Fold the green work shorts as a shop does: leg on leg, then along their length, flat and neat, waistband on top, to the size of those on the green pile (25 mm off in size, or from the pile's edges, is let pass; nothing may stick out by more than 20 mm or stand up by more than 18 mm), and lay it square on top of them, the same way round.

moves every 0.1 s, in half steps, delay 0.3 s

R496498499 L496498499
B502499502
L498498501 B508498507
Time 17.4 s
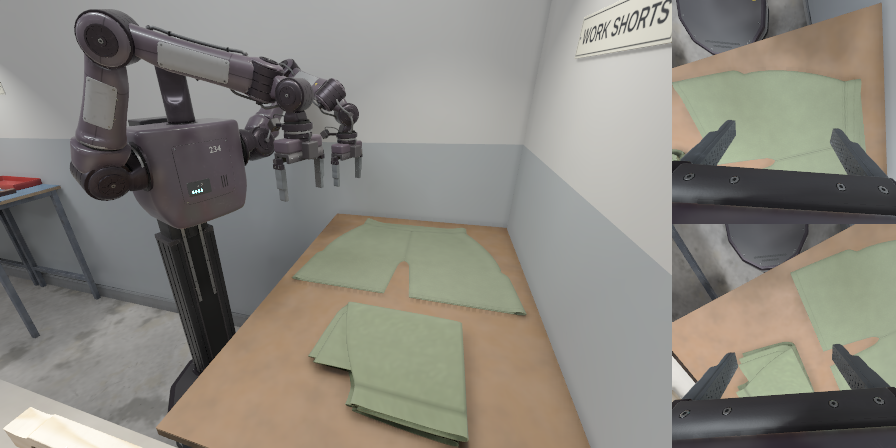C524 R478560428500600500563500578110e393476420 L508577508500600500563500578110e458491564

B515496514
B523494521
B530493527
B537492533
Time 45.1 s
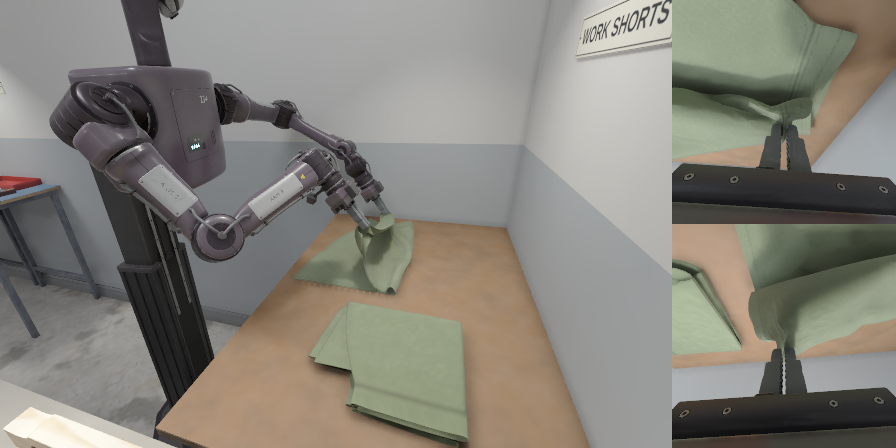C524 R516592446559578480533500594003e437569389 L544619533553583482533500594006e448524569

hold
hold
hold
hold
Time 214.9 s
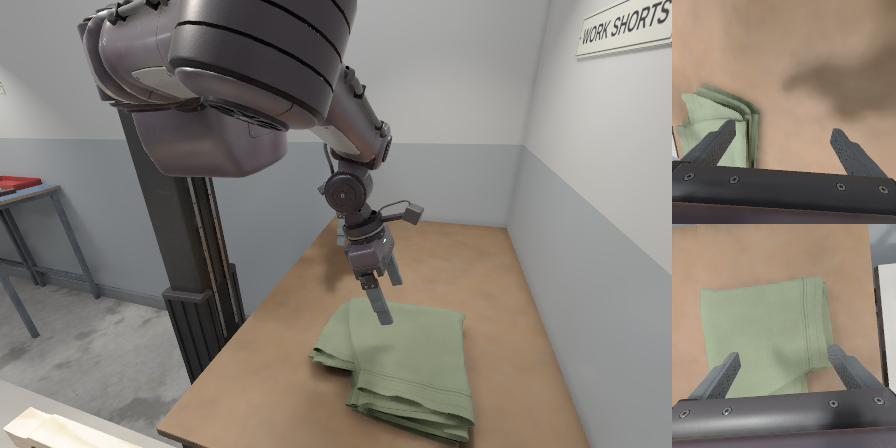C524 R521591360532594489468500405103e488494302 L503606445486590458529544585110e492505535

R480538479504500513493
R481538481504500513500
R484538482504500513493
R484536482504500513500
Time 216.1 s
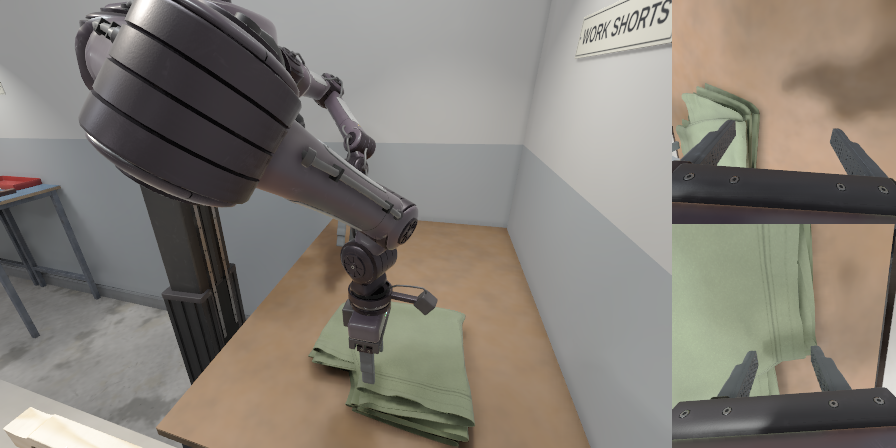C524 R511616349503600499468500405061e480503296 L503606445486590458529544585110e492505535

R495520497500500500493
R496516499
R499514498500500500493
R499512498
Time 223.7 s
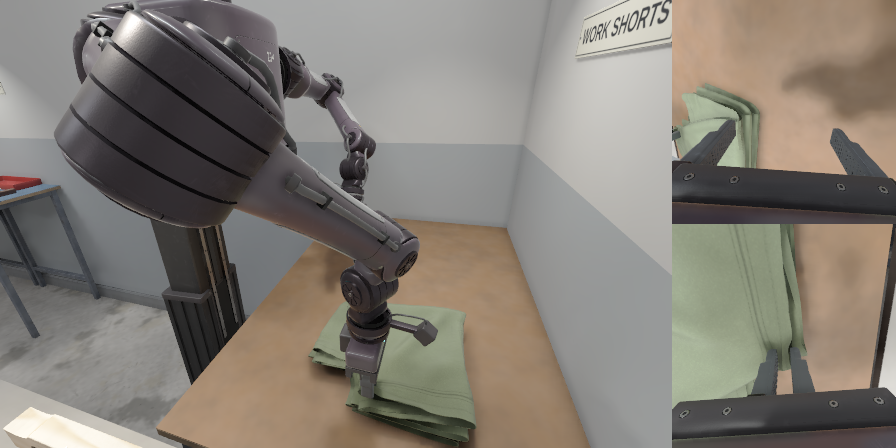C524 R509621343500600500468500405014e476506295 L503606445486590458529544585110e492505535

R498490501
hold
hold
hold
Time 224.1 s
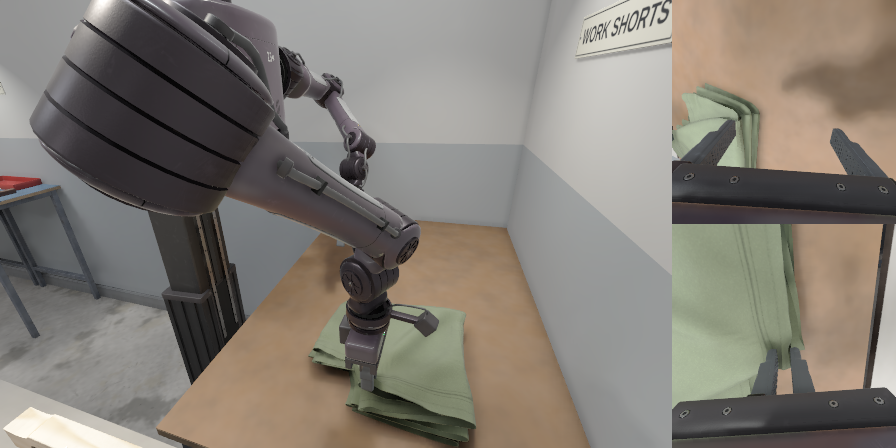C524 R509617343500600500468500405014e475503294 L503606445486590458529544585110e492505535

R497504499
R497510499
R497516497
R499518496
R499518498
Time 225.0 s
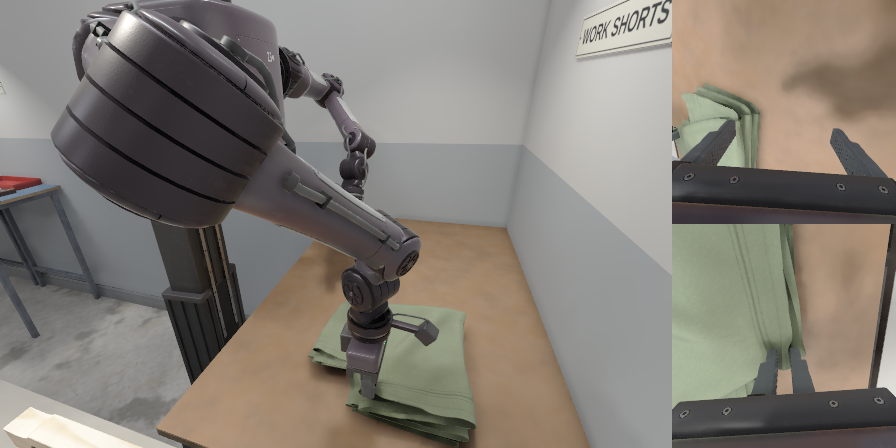C524 R509622343500600500468500405014e476506295 L503606445486590458529544585110e492505535

hold
R498500501
R498500501500500500506
R497500499
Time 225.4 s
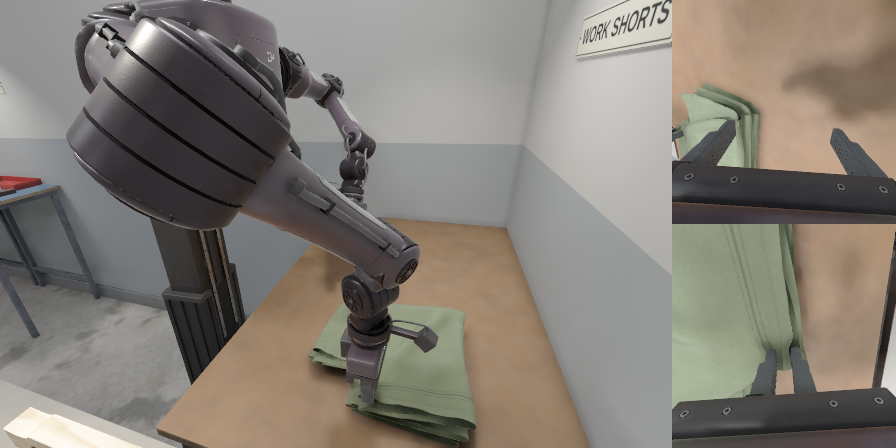C524 R509625342500600500468500405020e477506295 L503606445486590458529544585110e492505535

R498498494500500500506
R496498493
R496500493
R496500493
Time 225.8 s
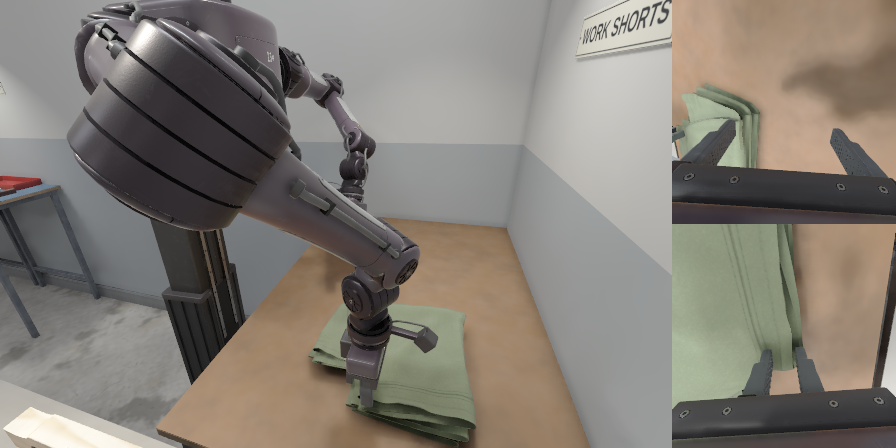C524 R509625342500600500468500405031e477506295 L503606445486590458529544585110e492505535

R496500493
hold
R497498497
hold
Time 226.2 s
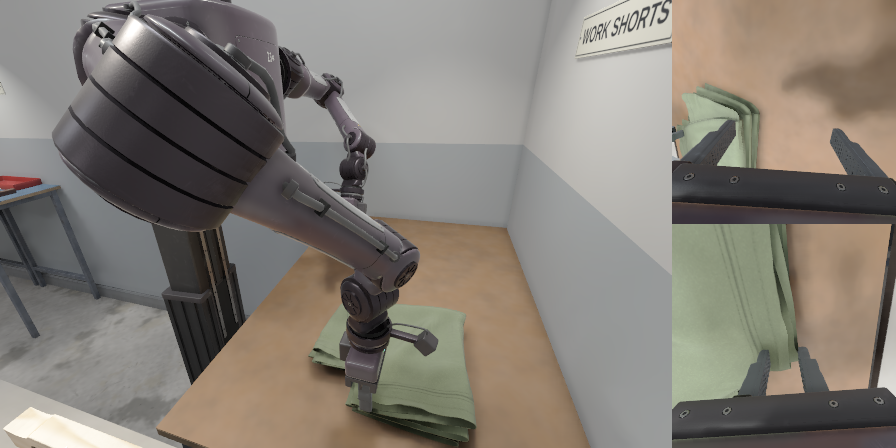C524 R509625341500600500468500405032e476506295 L503606445486590458529544585110e492505535

hold
R497496499
R497490499
R498484501
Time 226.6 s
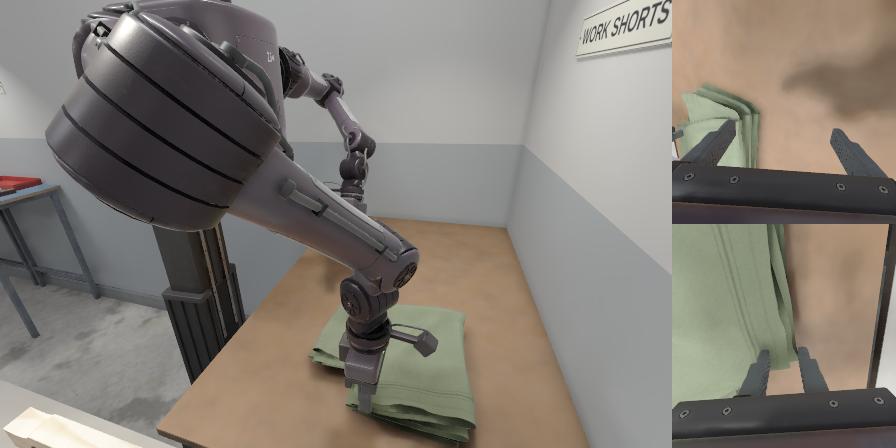C524 R508624340500600500468500405032e476506294 L503606445486590458529544585110e492505535

R498482501
R498480501
R498478501
R499476498
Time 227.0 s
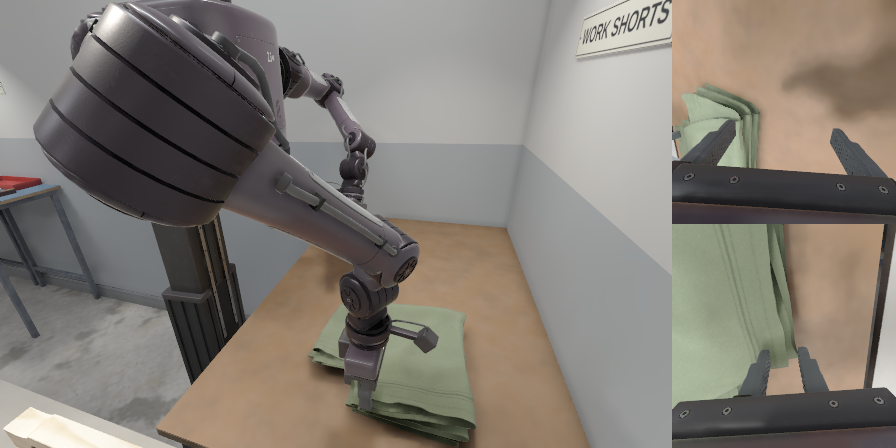C524 R508622340500600500468500405032e475505294 L503606445486590458529544585110e492505535

R497476499
R498486501
hold
R498498501
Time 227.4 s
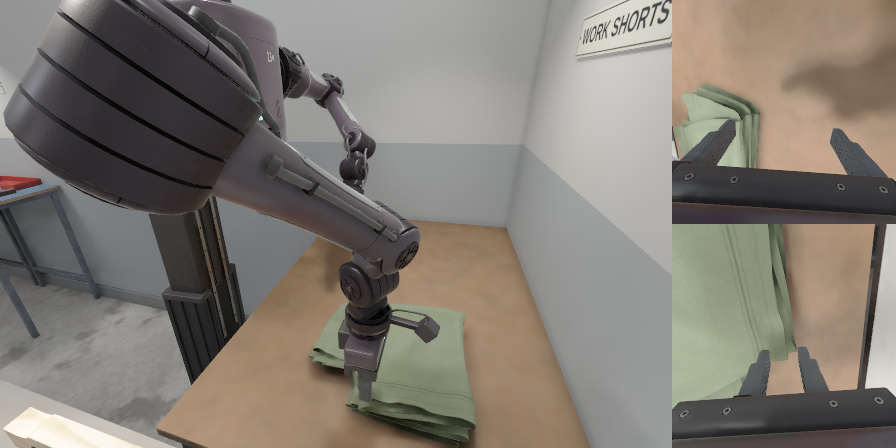C524 R508617340500600500468500405032e474503293 L503606445486590458529544585110e492505535

hold
R497498499499500498508
R501492502498500494500 L494496500
R506484506497500491519 L489494499
R509480508496500489500 L487492498499498498500
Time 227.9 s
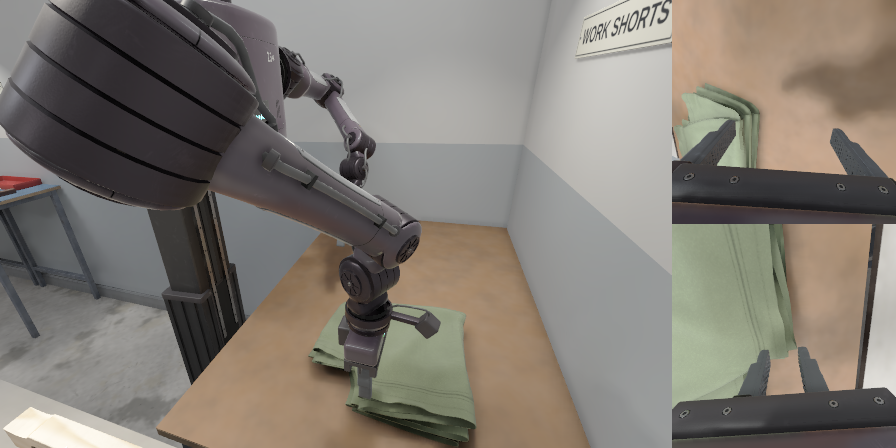C524 R508616340500600500468500405032e473502292 L503606445486590458529544585110e492505535

R509476509496500487532 L484492497499498496500
R510474511495500485500 L482492497499498496500
R512472511494500483517 L480490498499498496500
R515470512494500481500 L480490498498498494500
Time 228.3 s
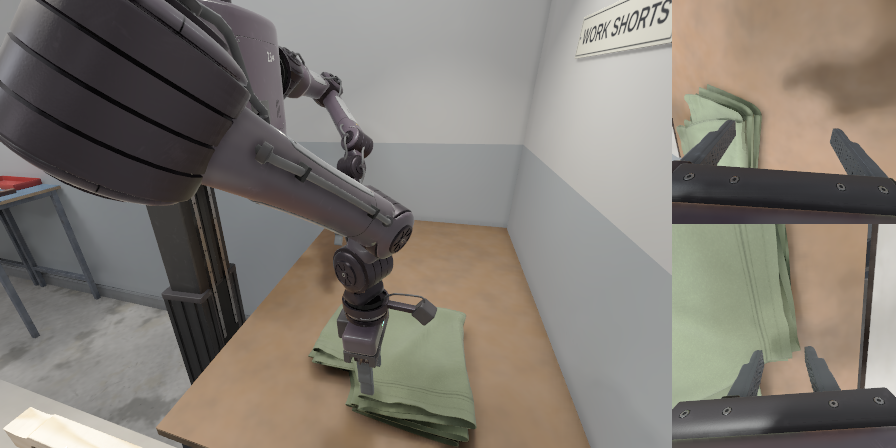C524 R510613342507600497468500405054e473501292 L502604444487590458529544585110e491504536

R513468513494500481514e506486500 L480490498498498494500
R513470513494500483500 L480488498499498496500
R513470513494500483511 L482490497499498496500
R510472511494500483500 L482492497499498496500
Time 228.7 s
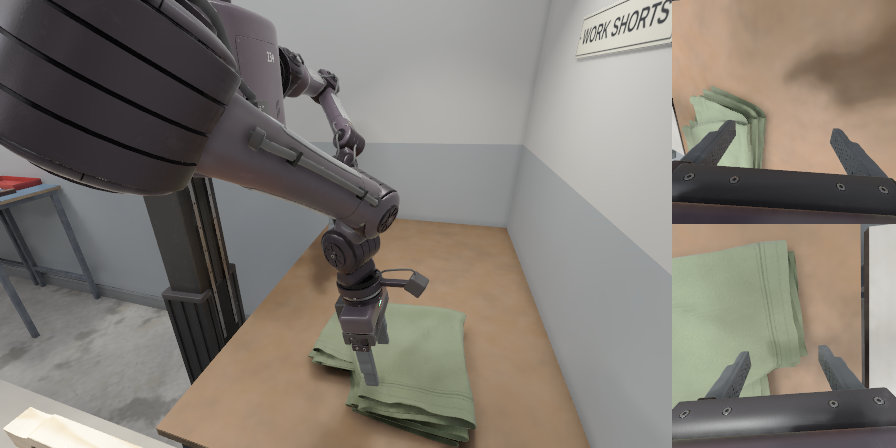C524 R513606344520598493468500405085e472500291 L498602444491590457529544585110e489502537

R509474509495500485508 L484492497499498496500
R509478509496500489500 L484492497
R507482508497500491500 L487494500499498498500
R503490503 L494496500
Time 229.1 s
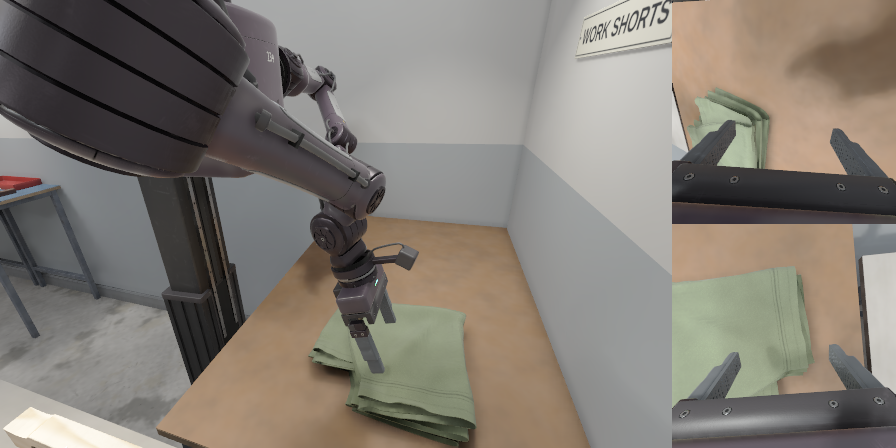C524 R516600347533594488468500405108e473498292 L494600443494590456529544585110e486500538

R500496500499500498500
L497498499
hold
R496498499
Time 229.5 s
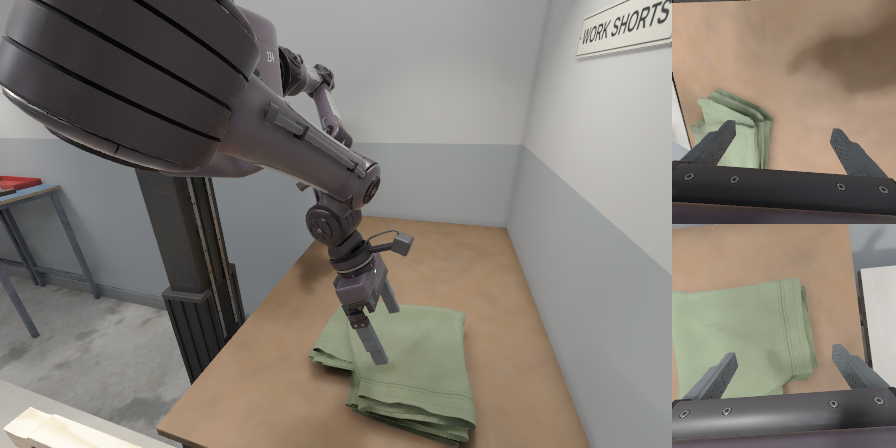C524 R518597348538592487468500405110e475497292 L492599443496589455529544585110e485498539

R492492494
R487484487
R484480482
R482476479
R480474477
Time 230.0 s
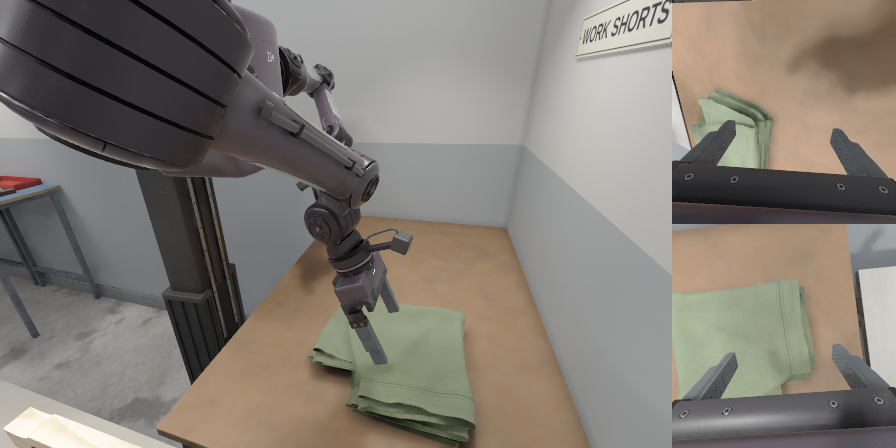C524 R517596348538591487468500405110e474497292 L492599443496589455529544585110e485498539

R480472477
R482472477
R482474479
R484478482
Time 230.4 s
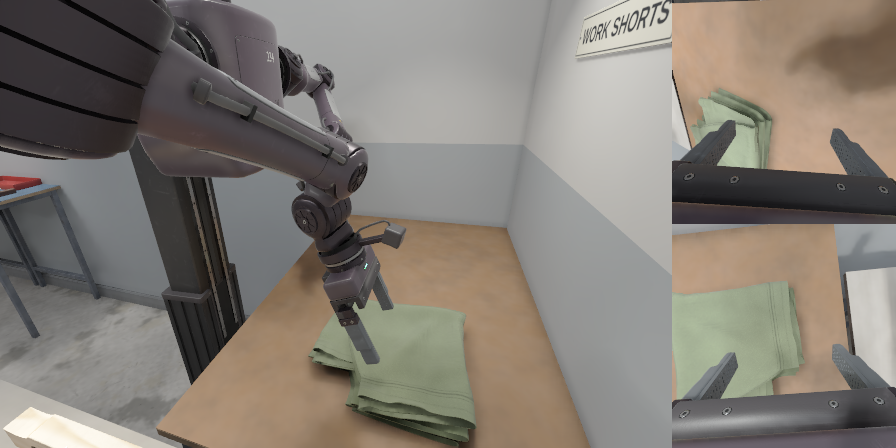C524 R513590343538592487468500405110e466494288 L492599443496589455529544585110e485498539

R487484485
R493490492
hold
hold
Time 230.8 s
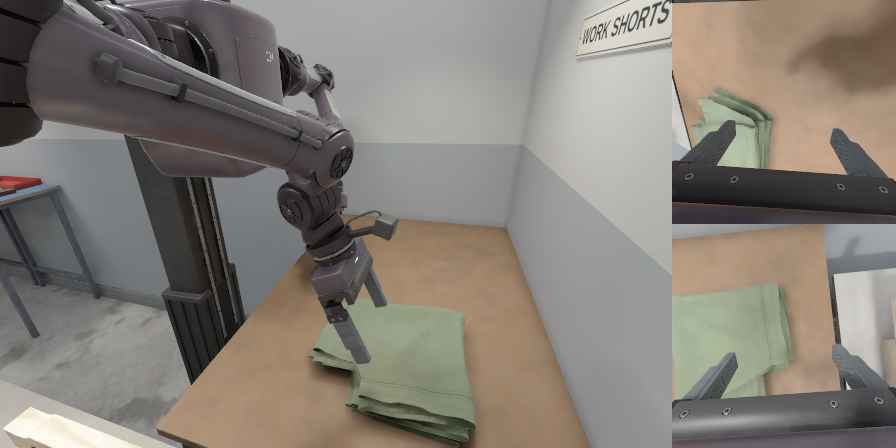C524 R510585339538592487468500405110e456492285 L492599443496589455529544585110e485498539

hold
hold
hold
hold
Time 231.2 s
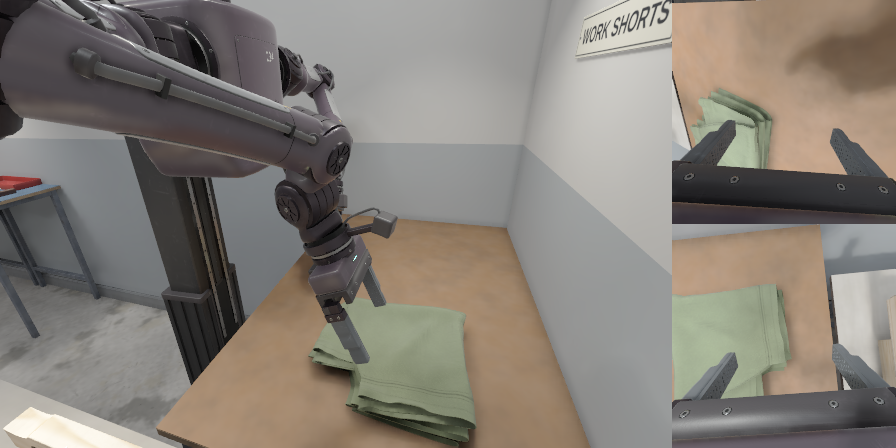C524 R510584338538591487468500405110e453492284 L492599443496589455529544585110e485498539

hold
hold
hold
hold
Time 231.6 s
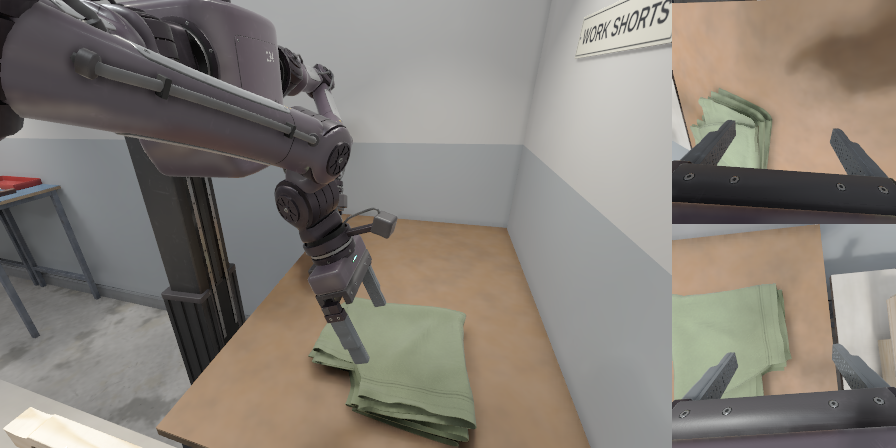C524 R510584338538591487468500405110e453492284 L492599443496589455529544585110e485498539

hold
hold
hold
